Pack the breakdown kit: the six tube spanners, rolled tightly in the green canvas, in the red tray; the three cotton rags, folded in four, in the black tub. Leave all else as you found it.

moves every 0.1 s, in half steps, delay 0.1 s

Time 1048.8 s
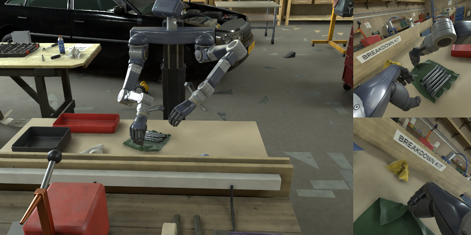C525 R453727640501597475471476407000t516543624i519554626m504548625r487547622l473549609e423705745 L497709667462591515568517571044t515483624i521424625m504423625r487423622l473421609e583628723

R499508499500498500500t501518492i501487495m500497498r500502500l499503500
R499508499t500504497i502497498m500505500r500508500l499507501
R497506497t499491500i501508500m500513501r500514500l499513500
R498506496t498487500i500512500m500513500r500511500l500514500
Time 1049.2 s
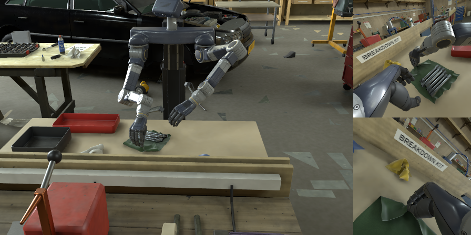C525 R453729640501597475472476407000t516542623i522556626m504553625r487555621l472556610e423705745 L497709667462591515568517571044t515483624i521424625m504423625r487423622l473421609e583628723

R497504494t499486501i499509499m500513500r500509500l501509500
R497504494t500493501i500503499m500506500r500505500l501505500
R498502496t500498500m500502500
R498500496t500501500m500499500
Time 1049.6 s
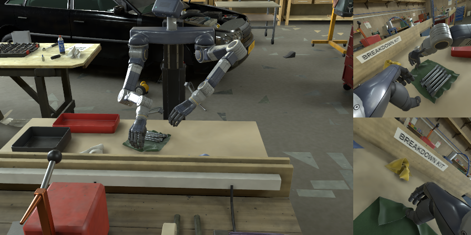C525 R453730638501597475472476407020t515529624i521564625m504565625r487564622l473565609e423705744 L497709667462591515568517571044t515483624i521424625m504423625r487423622l473421609e583628723

R497500497
hold
hold
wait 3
R494498503
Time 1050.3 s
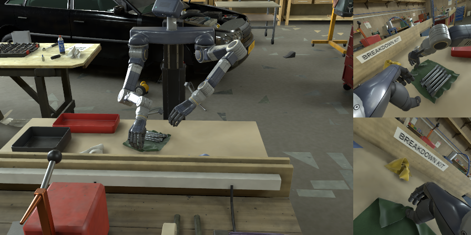C525 R452730637501597475472476407018t515530624i521564625m504564625r487564622l473566609e423705744 L497709667462591515568517571044t515483624i521424625m504423625r487423622l473421609e583628723

R490498505499498501500
R487500505
R487504502
R490504499
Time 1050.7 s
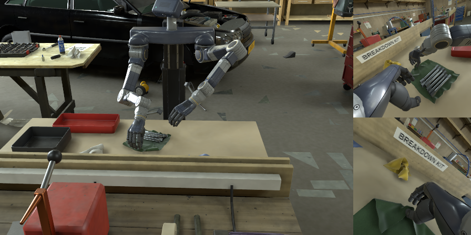C525 R450731638501597474473475407018t515530624i521564625m504564625r487564622l473566609e422705745 L497709667462591515568517571044t515483624i521424625m504423625r487423622l473421609e583628723

R496502499
hold
hold
hold
R499500504499500499500t500505500i500496500m500496500r500495500l500495500
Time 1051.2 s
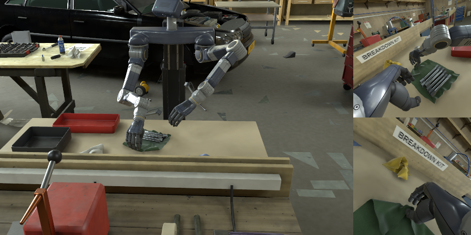C525 R450731637501597474473476407018t515530624i521564625m504564625r487564622l473566609e422705745 L497709667462591515568517571044t515483624i521424625m504423625r487423622l473421609e583628723

R497500506500502497500
R496500507t500505500i500495500m500496500r500495500l500494500
R496500507t500504500i500495500m500495500r500495500l500494500
Rt500504500i500495500r500495500l500494500
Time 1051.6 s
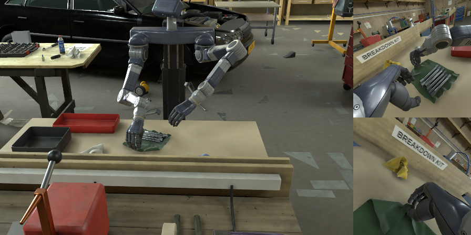C525 R449732638502597474472476407007t515536624i521558625m504558625r487558622l472559610e422706746 L497709667462591515568517571044t515483624i521424625m504423625r487423622l473421609e583628723

R497500506t500504500i500495500m500495500r500495500l500494500
R500500506t500504500i500495500m500495500r500495500l500494500
R500500506t500505500i500494500m500495500r500495500l500494500
Rt500506500i500494499m500495500r500495500
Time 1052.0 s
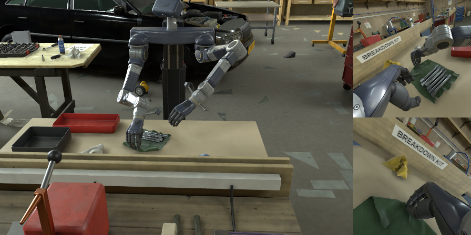C525 R449732639502597474472476407000t515539625i521554626m504553626r487551622l472551610e422706747 L497709667462591515568517571044t515483624i521424625m504423625r487423622l473421609e583628723

Rt500507499i500493498m500494500r500496500
Rt500507498i499494498m500498499
Rt501516494i498489496m501496497
Rt502525490i498485494m501494496
Rt502528488i498483493m501493496
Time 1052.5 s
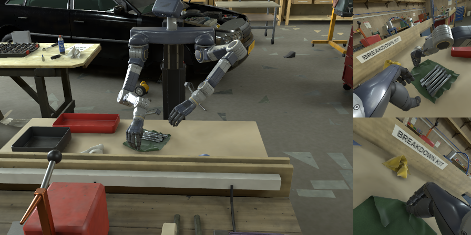C525 R449732639502597474472476407000t515540625i522553626m504551626r487547622l472549610e422706747 L497709667462591515568517571044t515483624i521424625m504423625r487423622l473421609e583628723

hold
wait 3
Lt500501501i500497501m500502499
Lt500509502i499489502m500515492r500509497l500503500
Lt500519501i497481501m500526477r501524484l503519495
